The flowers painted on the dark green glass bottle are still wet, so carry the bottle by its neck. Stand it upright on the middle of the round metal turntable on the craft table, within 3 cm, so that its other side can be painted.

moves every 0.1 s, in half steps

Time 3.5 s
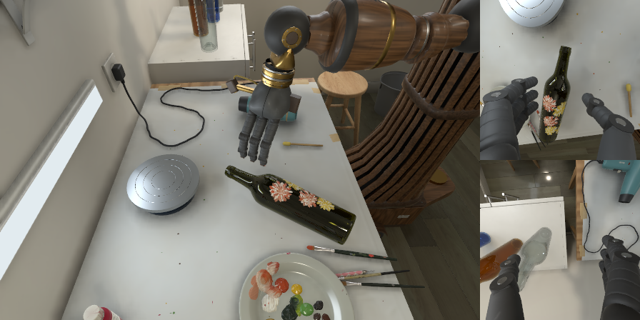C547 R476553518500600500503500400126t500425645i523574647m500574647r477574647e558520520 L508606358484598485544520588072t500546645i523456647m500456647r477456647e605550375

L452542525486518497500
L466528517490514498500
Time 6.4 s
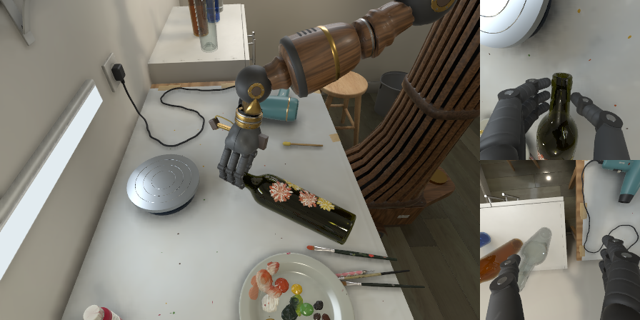C547 R476553518500600500503500400126t500425645i523574647m500574647r477574647e558520520 L497632359484597479552526582031t500526645i523478647m500477647r477476647e583541386

Lt500501500i500505500m500505500r500500499
Li500505500m500499500r500499500
Li500505500
Lt500494498i500502499m500503499r500503499
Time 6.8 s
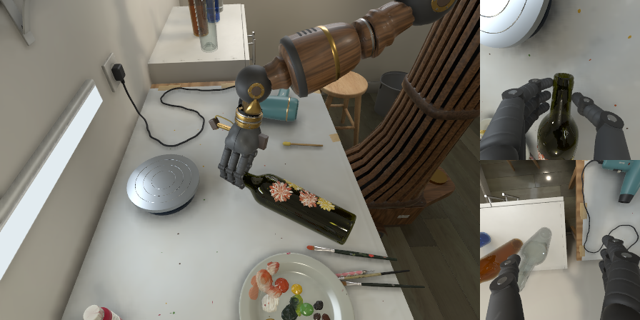C547 R476553518500600500503500400126t500425645i523574647m500574647r477574647e558520520 L497631359484597479552526582033t500528645i523481647m500478647r477476647e583541386

Lt500485495i500506497m500509497r500509498
Lt500476491i500510496m500513496r500513496
Lt500476491i500512496m500512496r500512497
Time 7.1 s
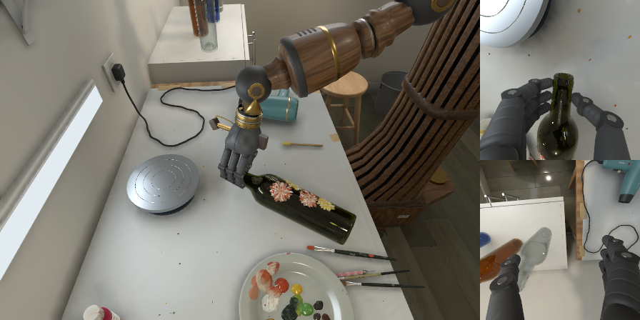C547 R476553518500600500503500400126t500425645i523574647m500574647r477574647e558520520 L497632359484597479552526582028t500526644i523481646m500480646r477479646e583541386

hold
hold
L501496501
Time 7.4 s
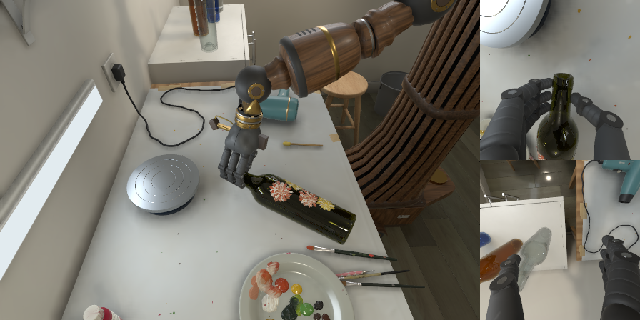C547 R476553518500600500503500400126t500425645i523574647m500574647r477574647e558520520 L497632359484597479552526582028t500525644i523481646m500480646r477479646e583541386

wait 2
L501496499
hold
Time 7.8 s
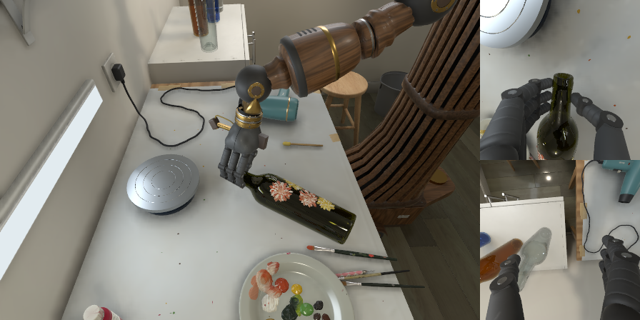C547 R476553518500600500503500400126t500425645i523574647m500574647r477574647e558520520 L497631359484597479552526582028t500525644i523481646m500480646r477479646e584542386

hold
L501488499503500503500
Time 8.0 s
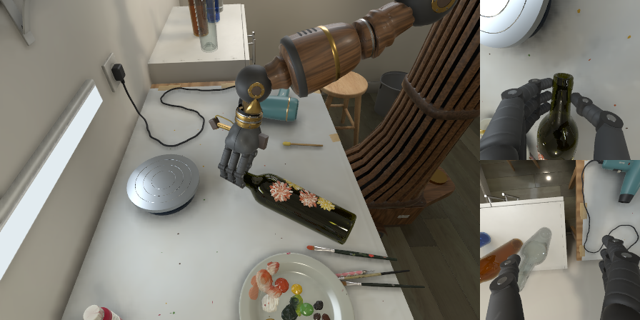C547 R476553518500600500503500400126t500425645i523574647m500574647r477574647e558520520 L497631359484597480552526582028t500525644i523481646m500480646r477479646e584542386

L501476499507500507500
L503460500510500513500
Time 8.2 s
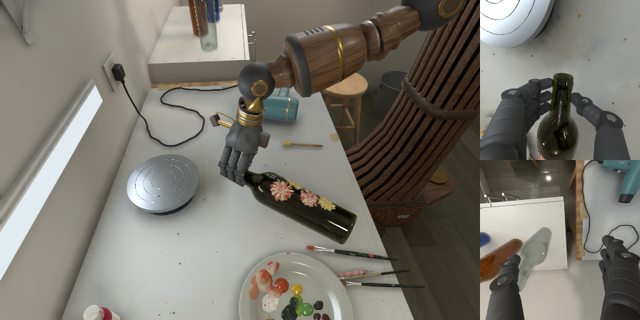C547 R476553518500600500503500400126t500425645i523574647m500574647r477574647e558520520 L497628359481597483551525583028t500525644i523481646m500480646r477479646e587544384

L503444497515502519500
L504428496521502521500
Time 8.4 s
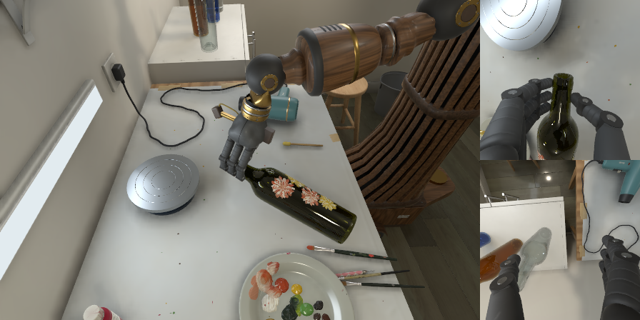C547 R476553518500600500503500400126t500425645i523574647m500574647r477574647e558520520 L497621358473596489549523584028t500525644i523481646m500480646r477479646e593547381

L504418496527502522500
L503420497532504522500
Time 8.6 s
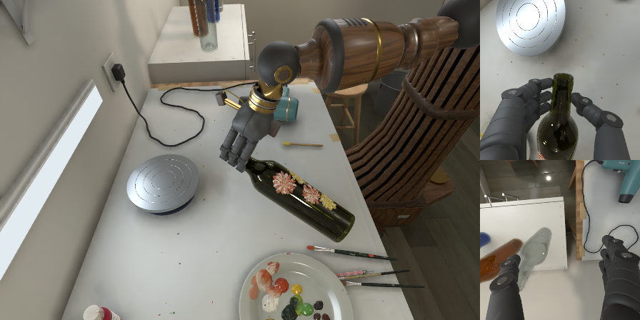C547 R476553518500600500503500400126t500425645i523574647m500574647r477574647e558520520 L497612358465594499548519586028t500525644i523481646m500480646r477479646e600548375

L501426496534506520500
L501428496532508519500
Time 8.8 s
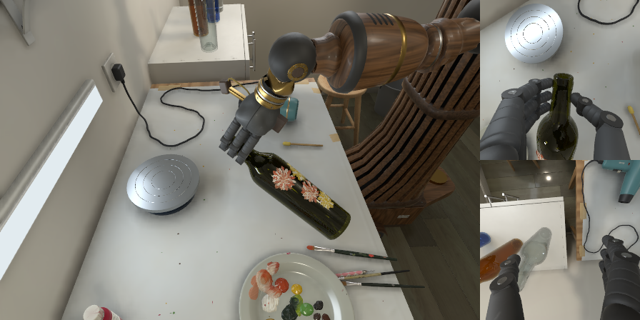C547 R476553518500600500503500400126t500425645i523574647m500574647r477574647e558520520 L497605358459590511549512586028t500525644i523481646m500480646r477478646e605548368

L501430496532508519500t500478492r500512496
L502436493532508519500
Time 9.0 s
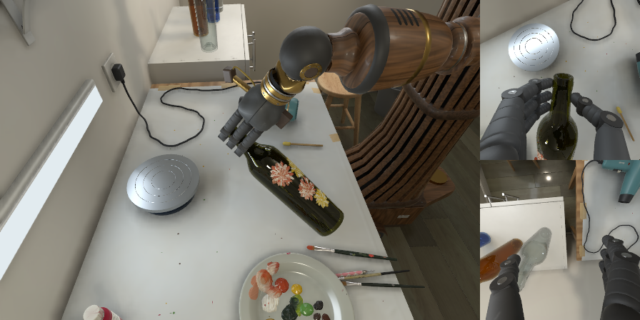C547 R476553518500600500503500400126t500425645i523574647m500574647r477574647e558520520 L497597358453585523552505585028t500525644i523481646m500480646r477478646e609546362

L502438493532510522500
L503440494529508524500
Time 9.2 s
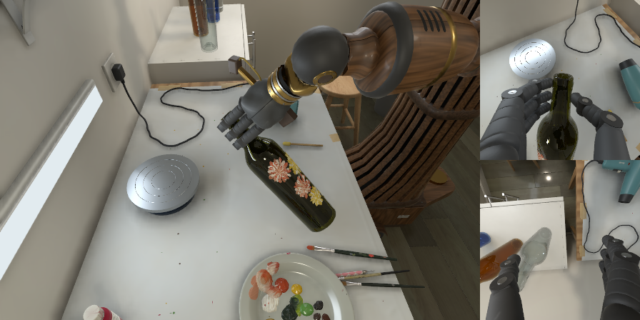C547 R476553518500600500503500400126t500425645i523574647m500574647r477574647e558520520 L497591357447577535555500584028t500525644i523481646m500480646r477479646e611543355

L503444497527506527500
L503448497525504529500
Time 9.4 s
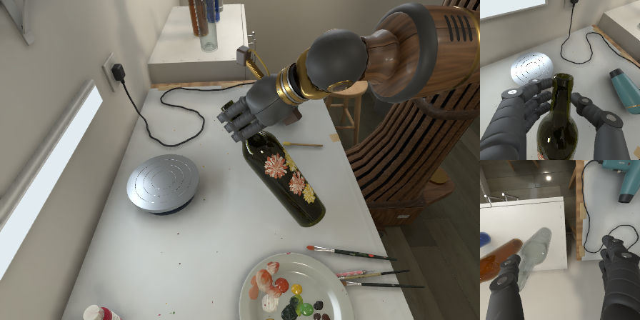C547 R476553518500600500503500400126t500425645i523574647m500574647r477574647e558520520 L498585357440568543556497582028t500525644i523481646m500480646r477479646e615541351

L504450499522502531500
L503456500521500533500
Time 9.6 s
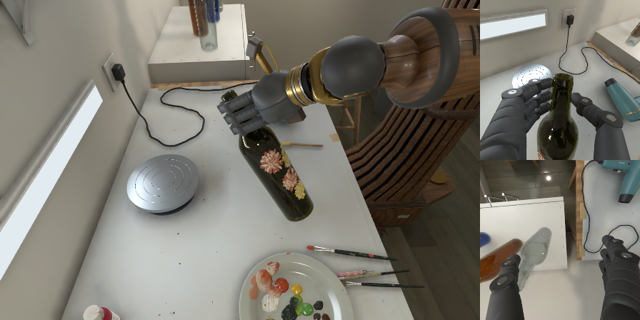C547 R476553518500600500503500400126t500425645i523574647m500574647r477574647e558520520 L498579357433557548557498582028t500525644i523481646m500480646r477479646e620539347

L503464500522500531500
L503472500522500531500
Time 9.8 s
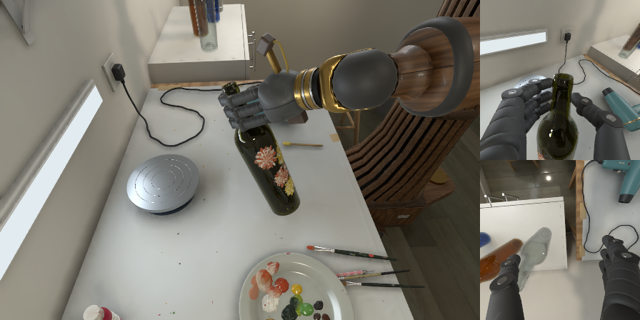C547 R476553518500600500503500400126t500425645i523574647m500574647r477574647e558520520 L498575357427544552558498582028t500525644i523481646m500480646r477479646e623538345

L503478500522500531500
L503484500521500533500
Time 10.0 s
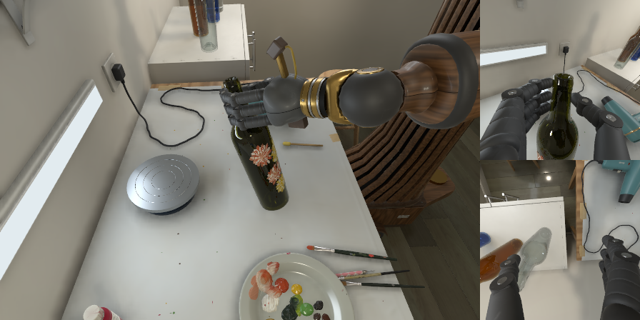C547 R476553518500600500503500400126t500425645i523574647m500574647r477574647e558520520 L498573357423531555558498582028t500525644i523481646m500480646r477479646e625539345

L501488501521500533500
L501496501519500529500
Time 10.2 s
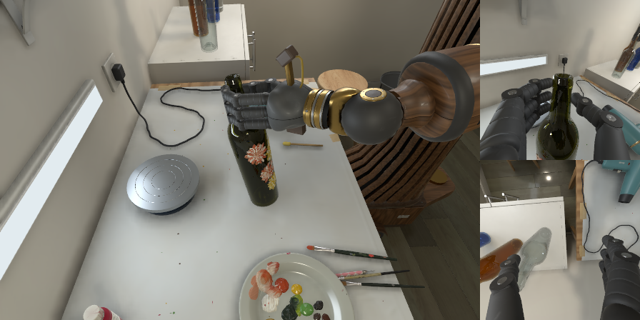C547 R476553518500600500503500400126t500425645i523574647m500574647r477574647e558520520 L498573357420517557558499582028t500525644i523481646m500480646r477479646e625540347

L499496501517500526500
L500490503514500520500
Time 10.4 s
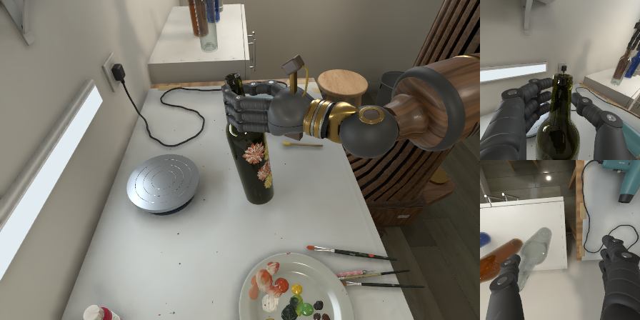C547 R476553518500600500503500400126t500425645i523574647m500574647r477574647e558520520 L498572357419507558558499582028t500525644i523481647m500480646r477479646e623542350

L499478501510500516500
L493458501506498509500
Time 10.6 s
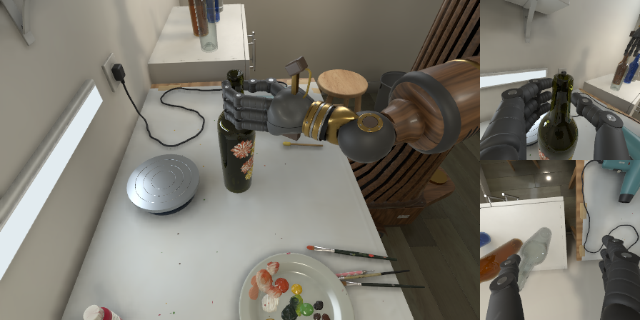C547 R476553517500600500503500400126t500425645i523574647m500574647r477574647e558520520 L497570357418501558558499582028t500525644i523482646m500480646r477479646e622542350

L486440500503496503500
L472428500501494501500
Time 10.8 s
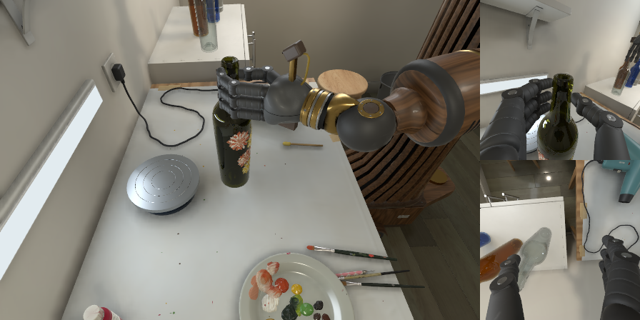C547 R476553518500600500503500400126t500425645i523574647m500574647r477574647e558520520 L495563357417500556556499583028t500525644i523481646m500480646r477479646e623541349

L456430498500492500500
L445450498500492500500
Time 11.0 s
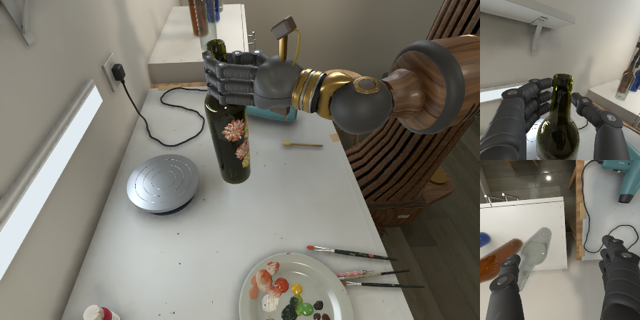C547 R476553518500600500503500400126t500425645i523574647m500574647r477574647e558520520 L490555356416500554554499584028t500525644i523481647m500480646r477479646e621540348

L436476498501490501500
L419492498500488500500
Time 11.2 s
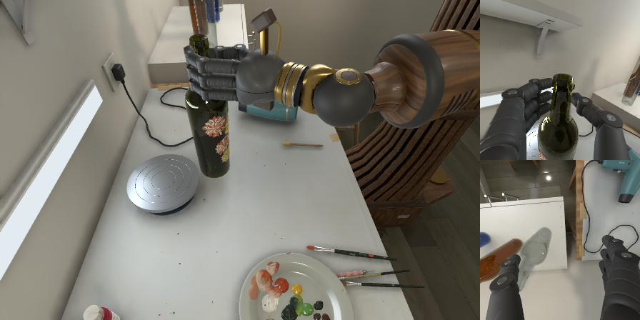C547 R476553518500600500503500400126t500425645i523574647m500574647r477574647e558520520 L482554356414500550550499586028t500525644i523481646m500480646r477479646e615540350

L407496496500486500500
L400498495500486500500
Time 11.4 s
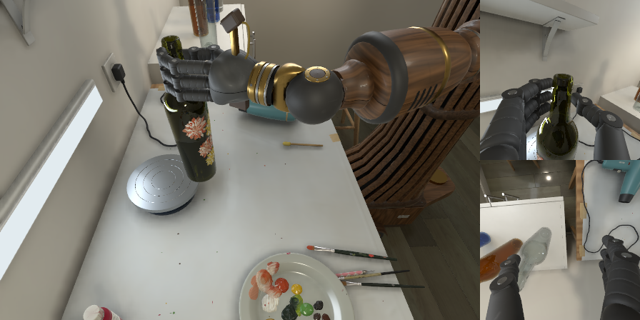C547 R476553518500600500503500400126t500425645i523574647m500574647r477574647e558520520 L471555355411500546546499589028t500525644i523481646m500480646r477479646e605540355

L404502496500486500500
L417508498500488500500
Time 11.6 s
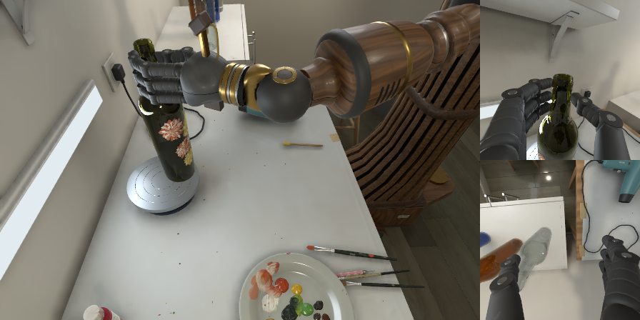C547 R476553518500600500503500400126t500425645i523574647m500574647r477574647e558520520 L460555355409499542542499591028t500525644i523481646m500480646r477479646e593537360

L436514498499490499500
L459512498
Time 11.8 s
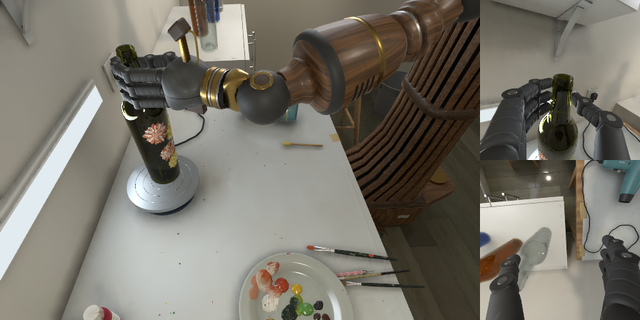C547 R476553518500600500503500400126t500425645i523574647m500574647r477574647e558520520 L453557354408500539539499592028t500525644i523481646m500480646r477479646e584532364

L480508500500496500500
L494502500
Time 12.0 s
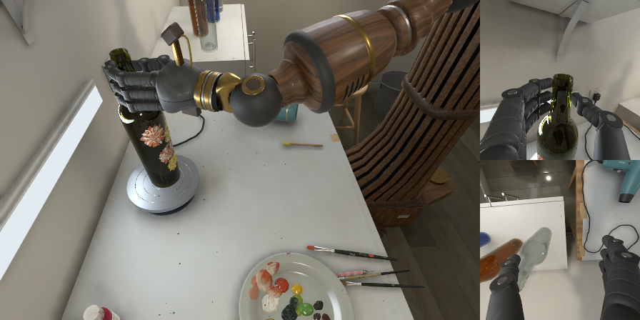C547 R476553518500600500503500400126t500425645i523574647m500574647r477574647e558520520 L451559354408500538538499592028t500525644i523481646m500480646r477479646e579529365

hold
hold
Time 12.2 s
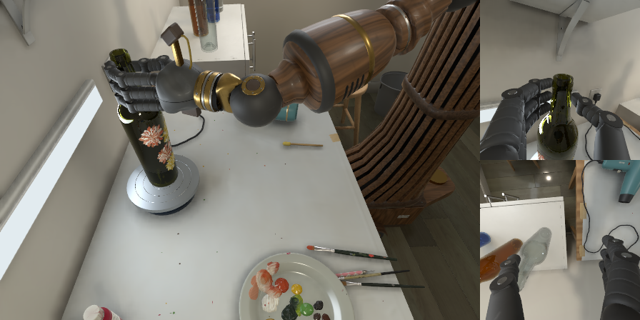C547 R476553518500600500503500400126t500425645i523574647m500574647r477574647e558520520 L451558354407500538538499593028t500525644i523481646m500480646r477479646e579529365

hold
hold
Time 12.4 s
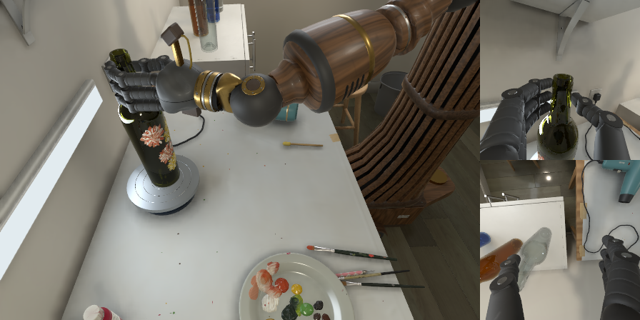C547 R476553518500600500503500400126t500425645i523574647m500574647r477574647e558520520 L451559354407500538538499593028t500525644i523481646m500480646r477479646e579529365

L503500500
L503504500
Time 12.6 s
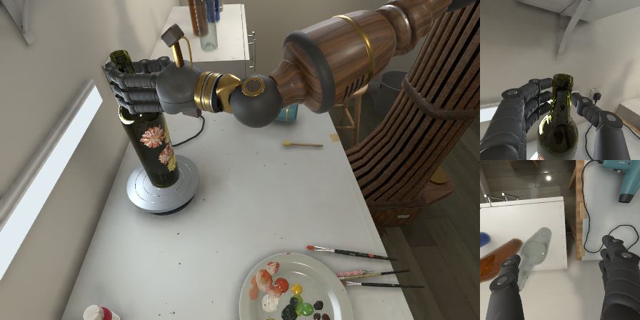C547 R476553518500600500503500400126t500425645i523574647m500574647r477574647e558520520 L452559354407500538538499593028t500525644i523481646m500480646r477479646e579529365

L501506501
L501506501
